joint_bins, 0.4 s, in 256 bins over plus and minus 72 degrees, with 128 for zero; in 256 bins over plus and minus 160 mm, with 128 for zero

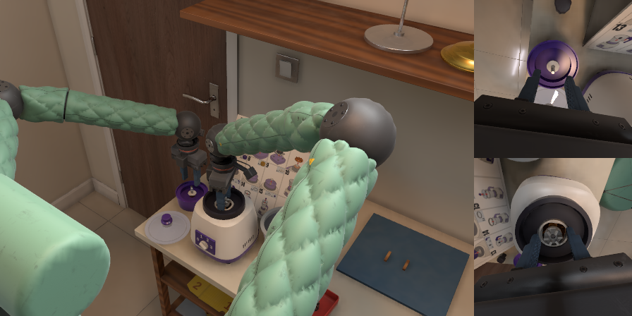R joints 121 -1 -126 95 -56 56 143, 696 203 169, 0 0 -100, -93 -38 0, 46. L joints 108 59 -121 104 95 -73 45, 760 400 100, 0 0 -100, 4 -100 0, 42. Torso joints 693. Base. Camera -12 -413 1039, 62 50 -61, 63 -78 0

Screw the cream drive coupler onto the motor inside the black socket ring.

121 133 137 128 117 136 73 106 128 128 128 128 128 128 128 98 128 128 128 128
